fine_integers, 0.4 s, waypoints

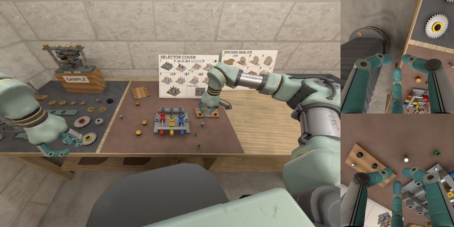R 491 -308 919, 6 -3 -100, -1 100 -4, 22, tips 0 -19 147, 16 10 146, -16 9 146. L 380 299 991, 0 0 -100, 87 50 0, 23, tips 0 20 147, 17 -10 146, -17 -10 146. Base. Head -12 46. Camera 104 -17 1378, 67 -15 -72, -21 -98 0
49140,-30801,91874,-210,30790,-538,2200,0,-1901,14676,1647,958,14639,-1644,940,14629,38039,29918,99111,15677,27198,-51,2347,0,1970,14659,1676,-997,14646,-1741,-985,14635,0,0,0,-2151,8061

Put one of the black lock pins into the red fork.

54915,-31680,89376,10818,29448,-39,2241,0,-1897,14680,1654,948,14625,-1648,951,14624,38022,29917,99113,15676,27196,-68,2349,0,1992,14668,1701,-1021,14658,-1758,-957,14646,2,18,2,-2148,8061
